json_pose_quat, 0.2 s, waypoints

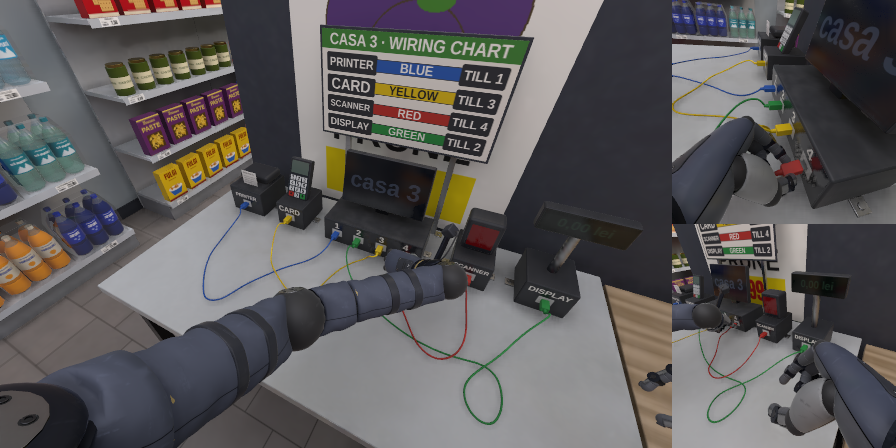R 440 -332 178, -3 65 -76, 98 17 10, 15, tips 14 26 124, 15 68 125, 7 43 74, -10 40 66, -21 39 59. L 700 68 45, 68 -1 -74, -3 -100 -1, 4, tips 14 -34 124, 15 -60 126, 7 -45 63, -11 -43 56, -22 -42 51. Base. Head 22 40. Camera 128 32 631, 71 29 -64, 38 -93 0
{"right": {"position": [0.440, -0.332, 0.178], "rotation": [0.232, -0.589, -0.730, -0.259], "gripper": 0.015, "thumb": [0.014, 0.026, 0.124], "index": [0.015, 0.068, 0.125], "middle": [0.007, 0.043, 0.074], "ring": [-0.010, 0.040, 0.066], "little": [-0.021, 0.039, 0.059]}, "left": {"position": [0.700, 0.068, 0.045], "rotation": [0.001, -0.931, 0.016, -0.363], "gripper": 0.004, "thumb": [0.014, -0.034, 0.124], "index": [0.015, -0.060, 0.126], "middle": [0.007, -0.045, 0.063], "ring": [-0.011, -0.043, 0.056], "little": [-0.022, -0.042, 0.051]}, "base": [0.000, 0.000, 0.000], "head": [0.384, 0.697]}

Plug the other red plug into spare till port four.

{"right": {"position": [0.441, -0.332, 0.177], "thumb": [0.015, 0.026, 0.124], "index": [0.015, 0.069, 0.125]}, "left": {"position": [0.707, 0.065, 0.044], "rotation": [0.001, -0.931, 0.016, -0.364], "gripper": 0.000, "thumb": [0.019, -0.065, 0.109], "index": [0.021, -0.028, 0.110], "middle": [0.007, -0.045, 0.064], "ring": [-0.010, -0.042, 0.056]}}
